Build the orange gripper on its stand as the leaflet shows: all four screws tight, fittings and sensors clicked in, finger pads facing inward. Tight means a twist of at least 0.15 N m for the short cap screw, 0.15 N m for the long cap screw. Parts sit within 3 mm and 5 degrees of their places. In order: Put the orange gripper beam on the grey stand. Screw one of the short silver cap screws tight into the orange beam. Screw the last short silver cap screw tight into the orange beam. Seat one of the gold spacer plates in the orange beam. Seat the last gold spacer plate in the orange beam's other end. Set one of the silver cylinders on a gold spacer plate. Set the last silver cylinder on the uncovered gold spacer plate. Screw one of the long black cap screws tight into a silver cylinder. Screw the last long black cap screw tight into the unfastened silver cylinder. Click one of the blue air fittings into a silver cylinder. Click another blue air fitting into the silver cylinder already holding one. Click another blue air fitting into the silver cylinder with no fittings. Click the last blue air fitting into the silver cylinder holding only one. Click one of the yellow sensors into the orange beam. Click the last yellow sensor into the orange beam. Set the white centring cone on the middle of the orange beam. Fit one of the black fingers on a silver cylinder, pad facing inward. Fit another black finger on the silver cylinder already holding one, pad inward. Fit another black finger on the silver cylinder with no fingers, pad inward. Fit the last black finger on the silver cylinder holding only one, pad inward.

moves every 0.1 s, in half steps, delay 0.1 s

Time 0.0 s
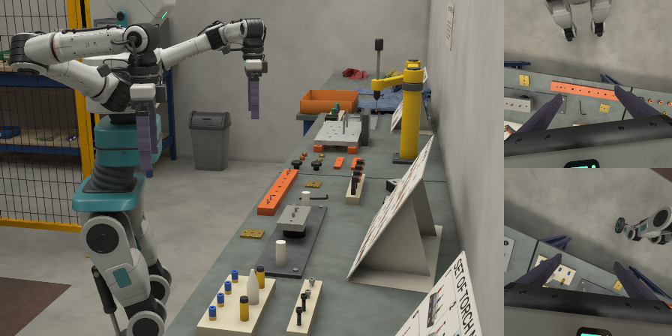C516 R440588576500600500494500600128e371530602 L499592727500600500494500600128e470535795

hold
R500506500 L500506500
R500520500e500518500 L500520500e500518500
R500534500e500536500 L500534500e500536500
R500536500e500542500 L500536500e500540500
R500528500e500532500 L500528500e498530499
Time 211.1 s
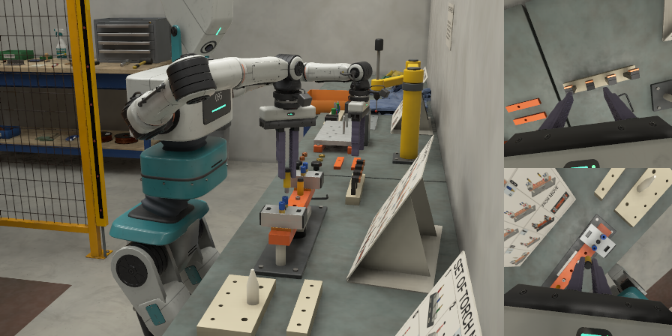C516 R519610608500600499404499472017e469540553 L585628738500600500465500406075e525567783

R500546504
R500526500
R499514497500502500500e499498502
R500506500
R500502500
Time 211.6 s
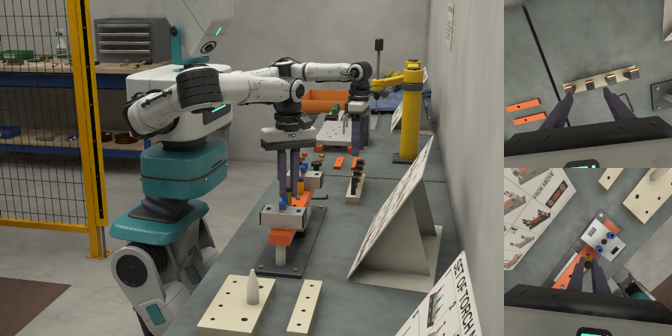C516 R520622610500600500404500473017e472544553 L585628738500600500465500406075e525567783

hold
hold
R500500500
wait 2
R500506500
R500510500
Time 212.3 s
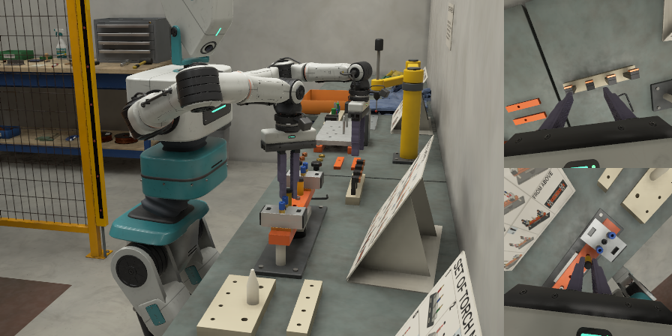C516 R520622610500600500404500473017e472544553 L585628738500600500465500406075e525567783

R500512500
R500512500
R500514500
R500514500
R500508500
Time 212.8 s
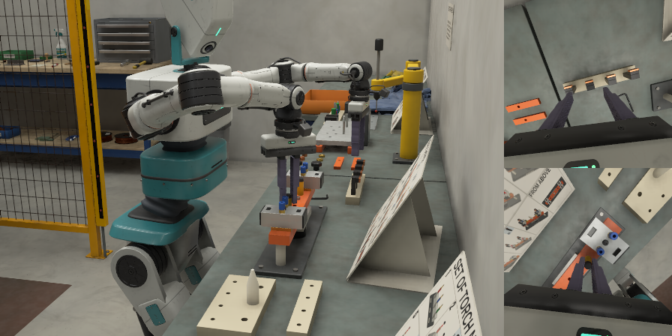C516 R520626610500600500404500473017e473545553 L585628738500600500465500406075e525567783

hold
R500500500
hold
R500502500
R500510500
R500520500
R500522500
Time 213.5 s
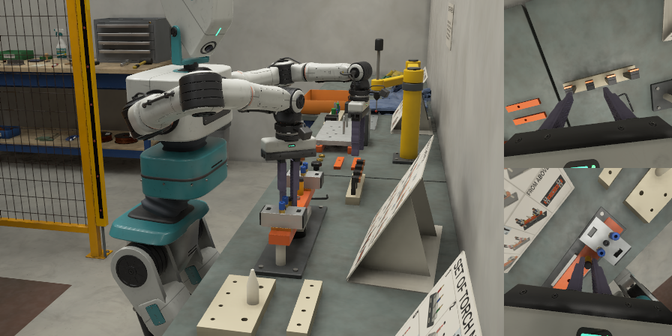C516 R520628610500600500404500473017e473546553 L585628738500600500465500406075e525567783

R500516500
R500518500
R500522500
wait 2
R500516500
R500510500
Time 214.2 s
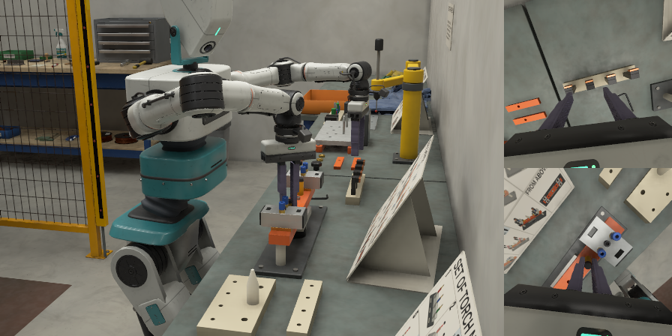C516 R520629610500600500404500473017e474547553 L585628738501600500465500406075e525567783

R500502500
R500496500
hold
R500494500
hold
hold
R500494500500500500518
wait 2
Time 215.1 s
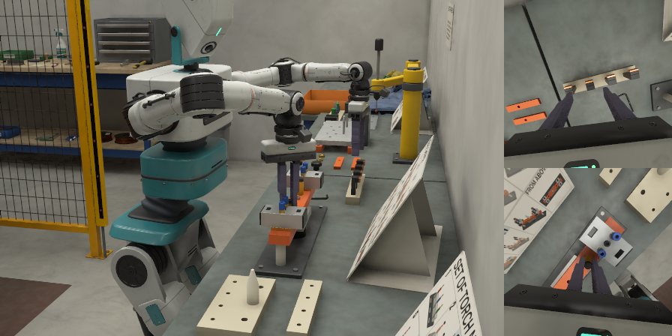C516 R520629610500600500404500473017e473547553 L585628738500600500465500406075e525567783

hold
hold
hold
hold
hold
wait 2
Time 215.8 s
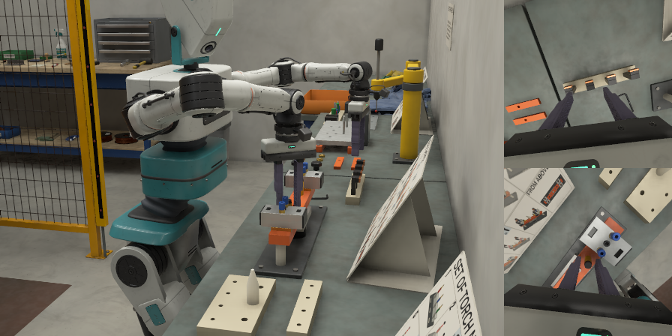C516 R520629610500600500404500473035e473547553 L585628738500600500465500406075e525567783

R498502499
hold
R500502500
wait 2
R500480500500500500508
R498456499
R498434490
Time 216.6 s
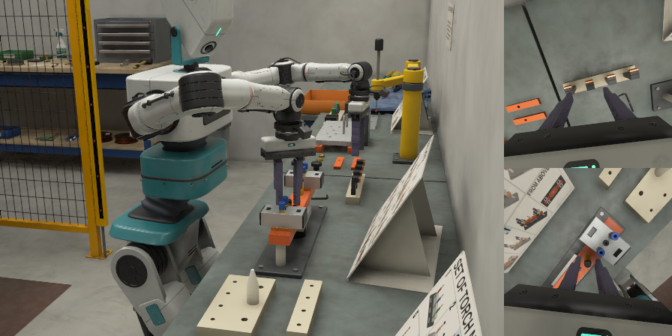C516 R520626610500600500404500473035e473546553 L585628738500600500465500406075e525567783

R493426475
R484448446
R475480416e431508463
R472504402
R471516399
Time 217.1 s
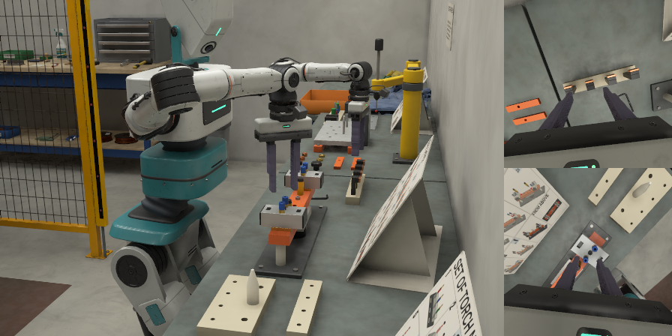C516 R516613595501600500404501473043e461544547 L585628738500600500465500406075e525567783

R470522401
R470522401
R471520399
R473520400
R472520402
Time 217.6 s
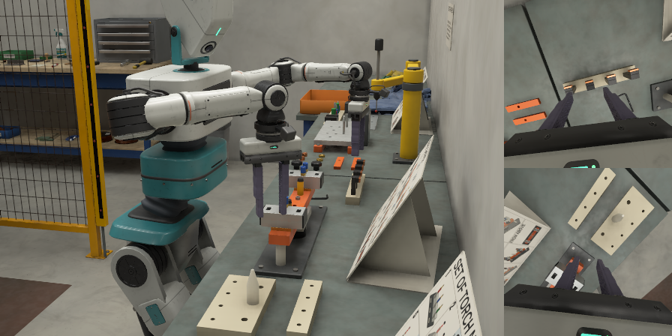C516 R507619567500600501404501473043e439555538 L585628738500600500465500406075e525567783

R472522402
R470522401e455522499
R471526403e459518500
R476544416
R482566434
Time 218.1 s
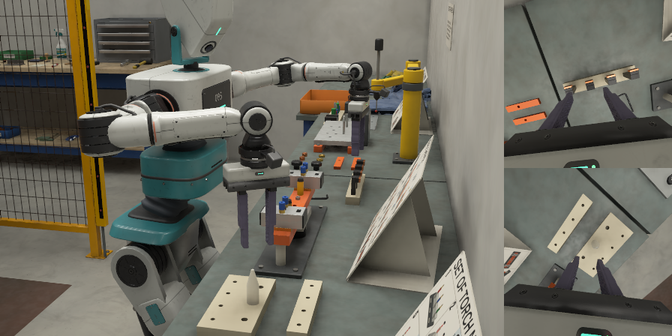C516 R499626540500600501404501473043e425563537 L585628738500600500465500406075e525567783

R489582463
R498588488
R500572500
R502548501
R501528503
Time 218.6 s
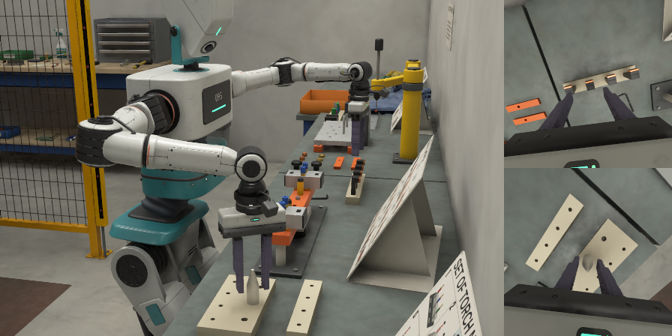C516 R497647533500600500404500473043e423567537 L585628738500600500465500406075e525567783

R500516500
R500508500
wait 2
R500500500
hold
R500500500500498500460
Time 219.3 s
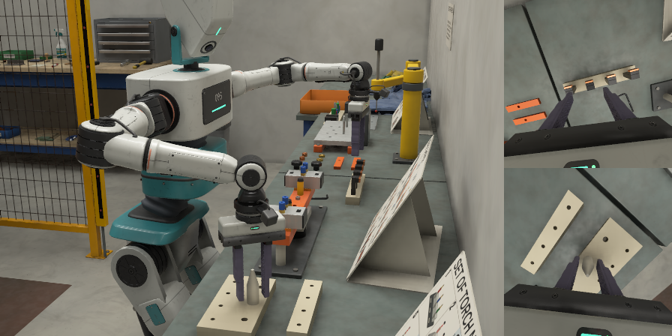C516 R497650533500600500404500473043e424568537 L585628738500600500465500406075e525567783

R500500500500498500460
R500500500500500500460
hold
R500500500500500500470
hold
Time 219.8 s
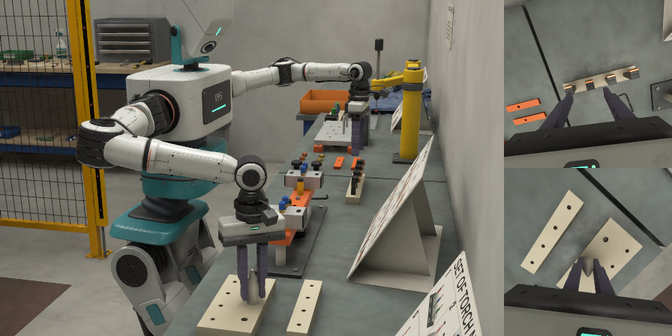C516 R497650533500600500404500472025e424568537 L585628738500600500465500406075e525567783

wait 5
R500480500
R500458506
R493444527
R484442554
R477452577
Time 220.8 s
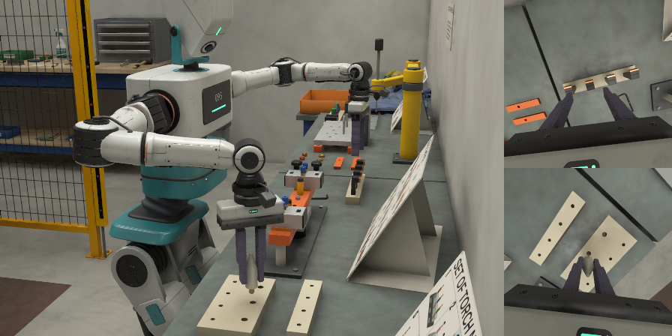C516 R496640537501600500404501472025e422567537 L585628738500600500465500406075e525567783

R474464593
R474472600
R477476603
R485478604e522482498
R493476605e543470496
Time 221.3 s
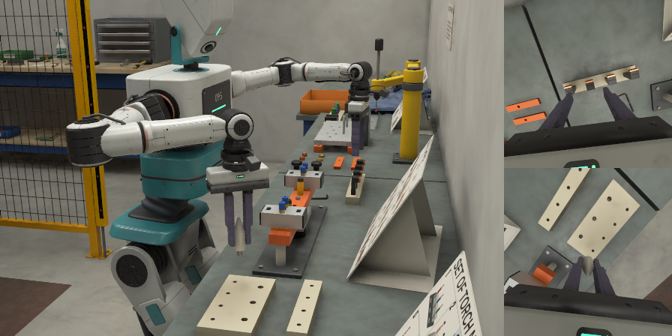C516 R490631564501600499404500472025e418567538 L585628738500600500465500406075e525567783

R502474605e562460498
R510476606e579450503
R521476604e595442511
R534474601
R544474597
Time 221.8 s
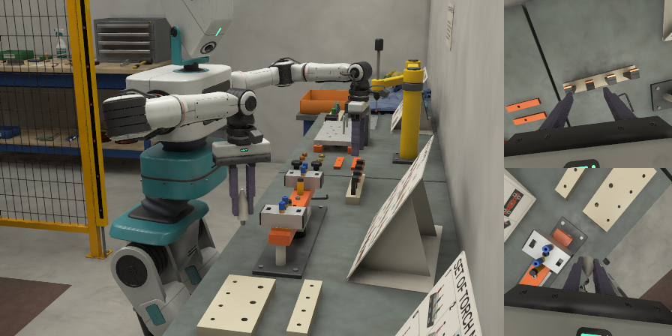C516 R493624592500600499404500472025e437555538 L585628738500600500465500406075e525567783

R552476593
R561476588
R569476585e596460560
R575480579e589466567
R578486574
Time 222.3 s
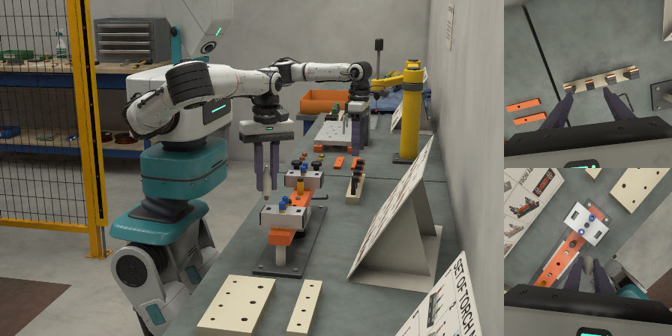C516 R509617616500600499404499472025e467542551 L585628738501600500465500406075e525567783

R577502571
R571520564
R548534542
R521540517
R507530505
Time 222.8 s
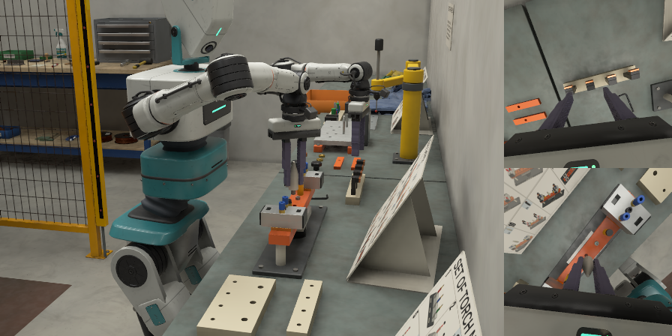C516 R525622632499600500404499472025e487541568 L585628738500600500465500406075e525567783

R502518501
R502508501
R500504500
hold
hold
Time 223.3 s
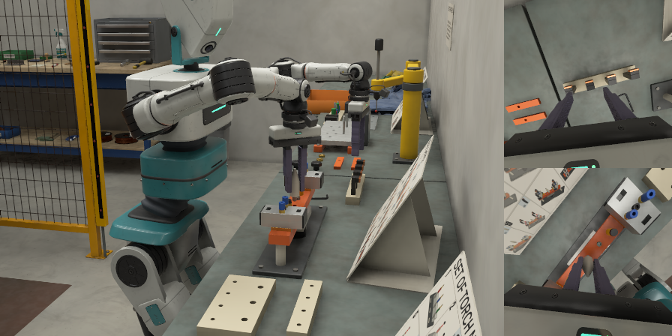C516 R526625632500600500404500472025e488543568 L585628738500600500465500406075e525567783

hold
R500506500
R501510498
R501512498
R500512500
R500514500
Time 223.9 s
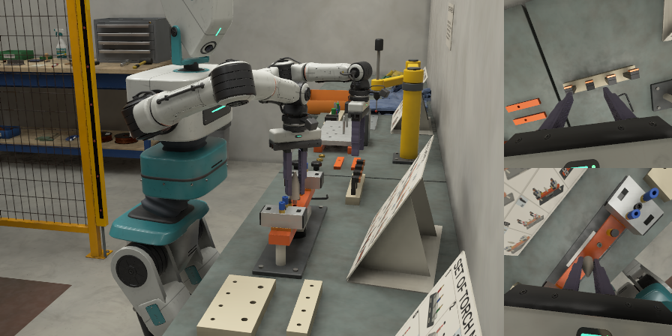C516 R526628631500600500404500472025e489544568 L585628738500600500465500406075e525567783

R500514500
hold
R500502500
hold
hold
R500506500
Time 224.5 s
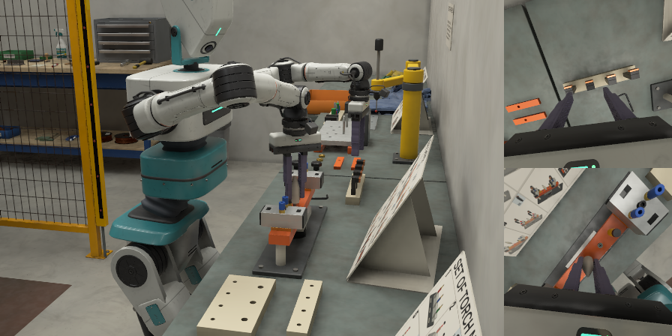C516 R526630632500600500404500472025e489545568 L585628738500600500465500406075e525567783

R500512500
R500512500
R500510500
R500506500
hold
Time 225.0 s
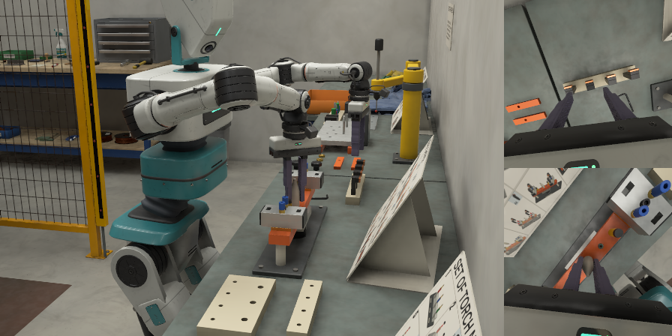C516 R526632632500600500404500472025e490546568 L585628738500600500465500406075e525567783

hold
R500504500500500500518
hold
hold
hold
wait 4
